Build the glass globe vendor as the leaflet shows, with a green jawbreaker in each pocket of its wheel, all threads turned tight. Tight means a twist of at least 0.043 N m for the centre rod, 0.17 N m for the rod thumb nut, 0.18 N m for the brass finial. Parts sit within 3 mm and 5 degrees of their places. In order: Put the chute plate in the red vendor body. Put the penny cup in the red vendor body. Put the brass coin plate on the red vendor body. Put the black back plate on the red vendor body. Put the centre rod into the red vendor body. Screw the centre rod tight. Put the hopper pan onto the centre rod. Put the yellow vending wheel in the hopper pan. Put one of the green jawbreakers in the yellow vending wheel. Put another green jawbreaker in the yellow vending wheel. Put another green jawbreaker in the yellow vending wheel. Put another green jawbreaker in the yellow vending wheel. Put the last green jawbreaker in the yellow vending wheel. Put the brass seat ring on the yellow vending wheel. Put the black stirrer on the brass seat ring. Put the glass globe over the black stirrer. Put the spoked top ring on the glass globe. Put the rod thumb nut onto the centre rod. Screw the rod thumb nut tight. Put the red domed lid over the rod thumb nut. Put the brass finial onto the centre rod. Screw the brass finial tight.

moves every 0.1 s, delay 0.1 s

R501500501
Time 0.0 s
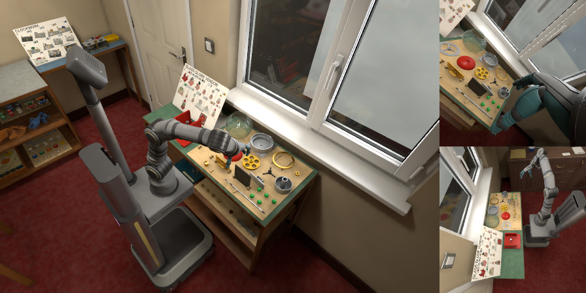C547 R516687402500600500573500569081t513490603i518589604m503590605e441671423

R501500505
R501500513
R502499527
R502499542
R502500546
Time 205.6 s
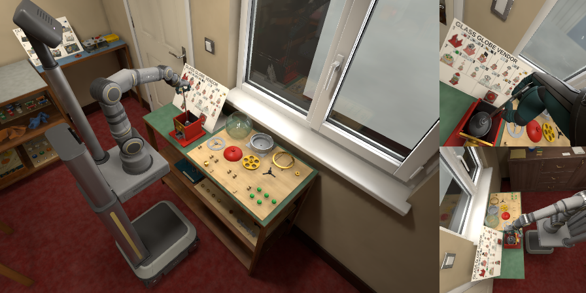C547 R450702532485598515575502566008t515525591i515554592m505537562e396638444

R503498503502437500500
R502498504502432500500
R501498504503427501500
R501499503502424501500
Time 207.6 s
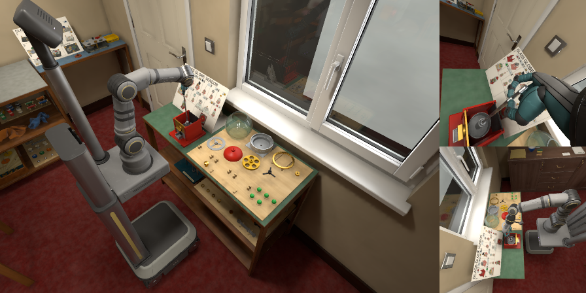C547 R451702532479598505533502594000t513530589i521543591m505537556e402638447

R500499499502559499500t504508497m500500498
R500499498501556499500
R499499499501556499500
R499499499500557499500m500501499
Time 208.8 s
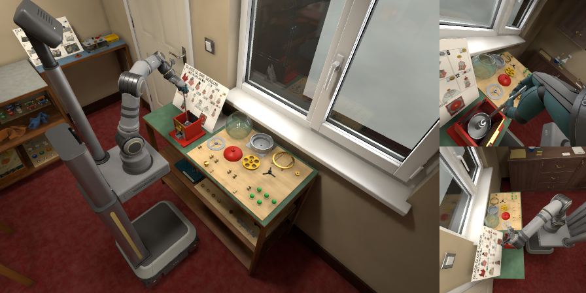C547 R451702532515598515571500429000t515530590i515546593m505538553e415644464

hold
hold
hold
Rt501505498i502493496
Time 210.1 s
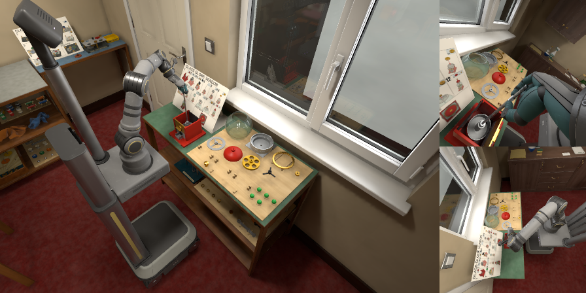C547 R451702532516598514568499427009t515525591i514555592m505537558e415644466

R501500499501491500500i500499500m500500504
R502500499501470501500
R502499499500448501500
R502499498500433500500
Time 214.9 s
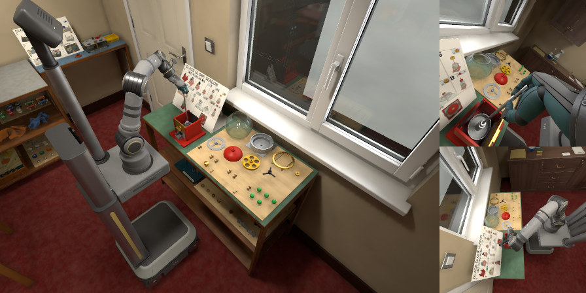C547 R451702532513598517581500441008t514525590i515554591m506537557e411641459

R502500498500428500500m500500504
R503499499500431499500i500499500
R504498500502435499500
R505496501503440498500
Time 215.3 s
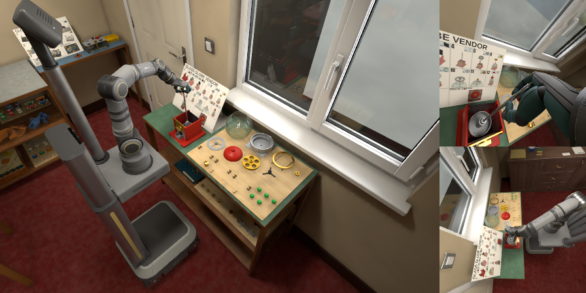C547 R450703532495598519599502513008t514525590i515554591m506536562e394638447

R505495501503443498500
R505496501503445498500
R505498501502444499500
R504499502502442500500
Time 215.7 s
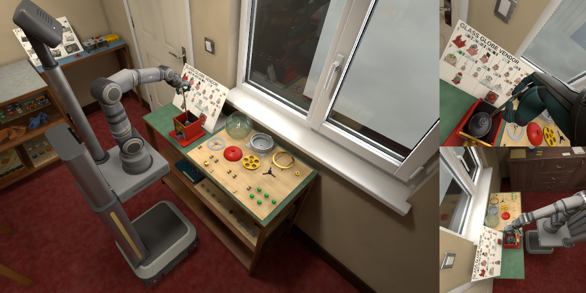C547 R450702532485598514573501569008t514525590i515554591m506536562e397638444

R503498503502437500500
R501498504502431500500
R501498504502426501500
R500499503502423501500
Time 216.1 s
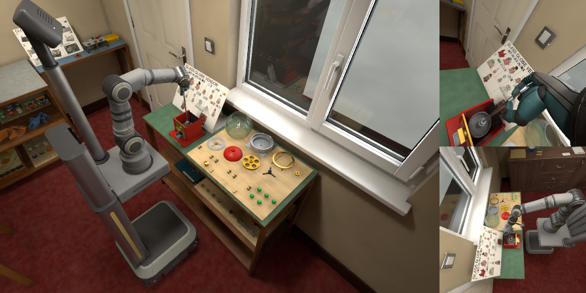C547 R451702532479598501512501599008t514525590i515554591m506536562e409639453

R500500502501422502500t500504500i500495500
R499500501500422502500
R500501500500433502500i500495500
R500501499500455501500t500497500i500495500
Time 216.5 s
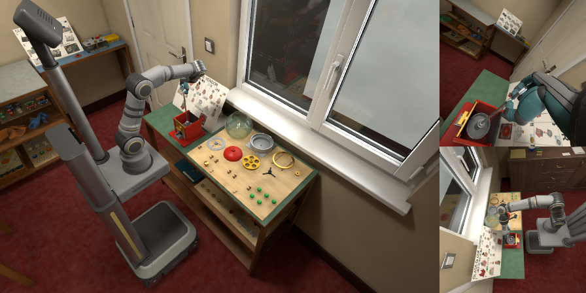C547 R451702533485598486434501575003t514527590i515550592m506536562e425649467

Ri500495500
Ri500495500
R501499499500508500500t500499500i500499499
R502499499500532500500t501503499i501498498m499500499
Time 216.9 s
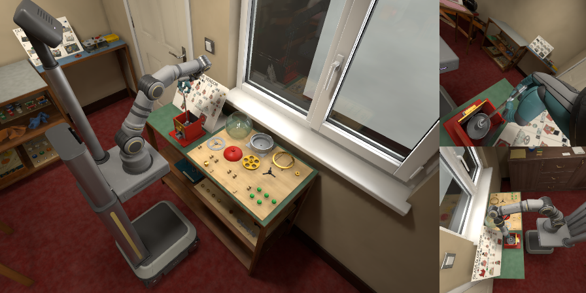C547 R451702532489598482416500554004t514525590i516546592m506536562e428652471

R503499498500554500500t501507498i501495496m500500497
R502499497500569501500t501509496i502492495
R502499497500575501500m500500497
R502499496501578501500t501508497i500492496m500500497
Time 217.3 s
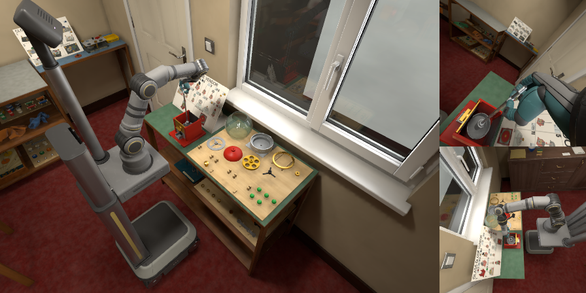C547 R451702533481598490456501590000t514528589i518544591m506536559e417643459

R501499496501576500500
R500499496501573500500t503508498m500500497
R500499497501568500500i497492495
R499499498502563499500m500500498
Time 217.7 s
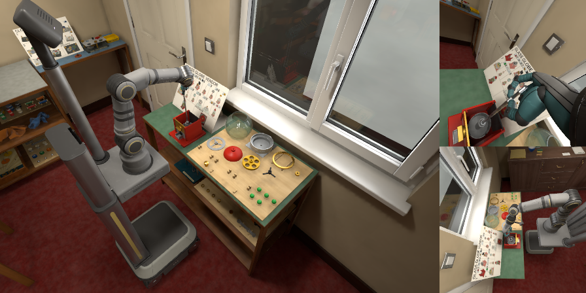C547 R451702532480598508545502589000t513530589i520544591m505537556e401638447

R499499499502558499500
R499500498501556499500t504508497m500501498
R499500498501556499500
R498500499500558498500
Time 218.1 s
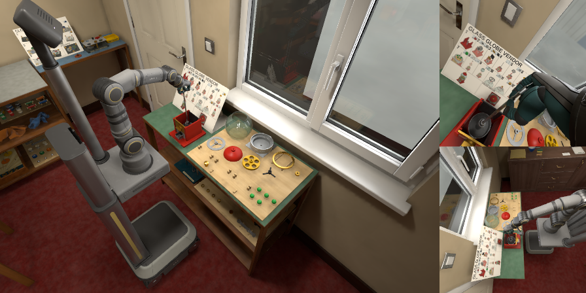C547 R451702532487598517585502553000t515529590i516545592m505537554e394638444

R498500499500562498500
R498500500500568498500
R498500501501574497500
R498499502501577497500
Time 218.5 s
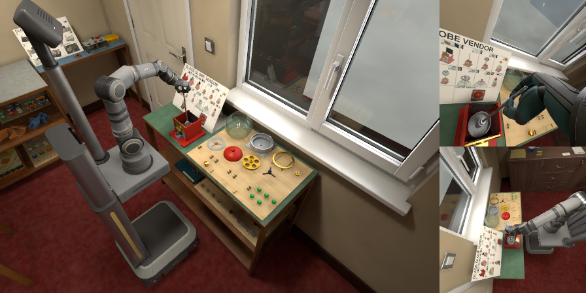C547 R451702532500598520599502487000t516530590i516546592m505538553e403639452

R498499502500565497500
R499500501499543497500
hold
R500500501
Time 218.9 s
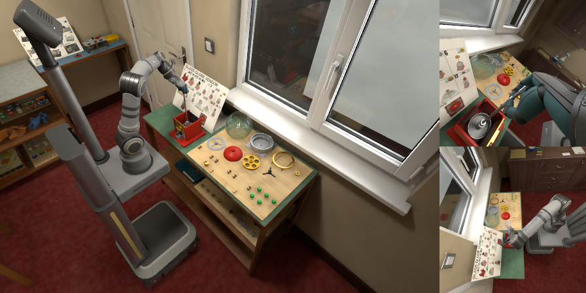C547 R451702532515598516572500430000t515530590i516545593m505537553e415644464

hold
hold
hold
Rt500504498i501494496
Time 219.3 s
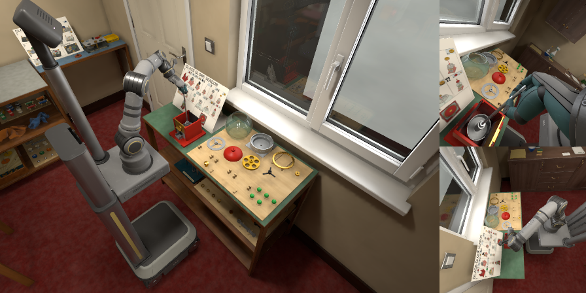C547 R451702532516598514568499427000t515529590i515546593m505537553e416644465

Rt500500501i500499500
Rt500499500i500501500
Rt501498500i500502500
Rt501497500i500502500
Rt500497500i500503500
Rt499495500i499508499m500499503
Rt499498500m500500505
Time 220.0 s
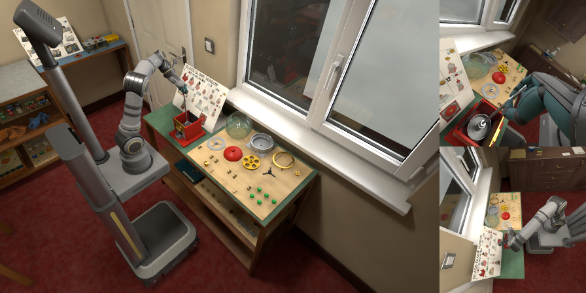C547 R451702532516598514568499427004t516526590i515549593m505537553e416644466

Ri499504499m500500505
Ri500500499m500500505
R501499499500488500500i500499500m500500504
R502499499500465501500m500500503
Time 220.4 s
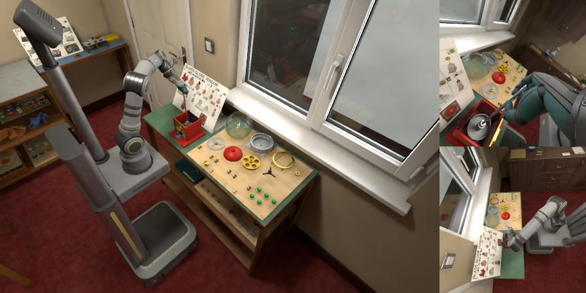C547 R451702532516598515570499429008t515525590i515555591m505537560e415644465

R502499499500444501500
R502500498500430501500m500500501
R502500498500428500500
R503499499501431499500
